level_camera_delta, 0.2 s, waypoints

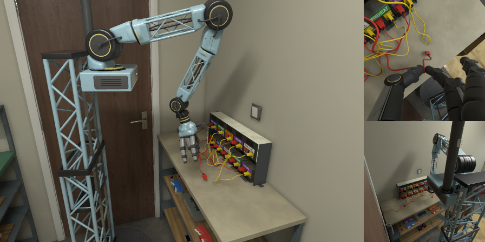R 87 571 1098, 35 93 -15, -38 -1 -92, 0, tips 0 -13 177, 30 94 176, 0 11 179, -30 94 176. Base. Camera 737, 1 34 94, 100 -2 0

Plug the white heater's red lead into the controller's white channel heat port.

R487518517t500512494i500500500m500482492r500500500
